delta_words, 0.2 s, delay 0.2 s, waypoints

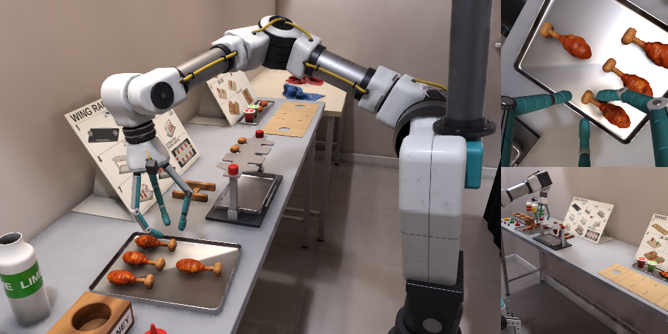R -175 482 723, 18 98 -3, -97 18 15, 41, tips 0 -27 199, 23 13 200, -23 14 199. Base. Camera 1399, 0 43 90, 100 0 0

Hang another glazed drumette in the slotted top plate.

R left 1 down 2 near 1 tipaway 0 open 1t500500500i500500500m500500500 B500499500
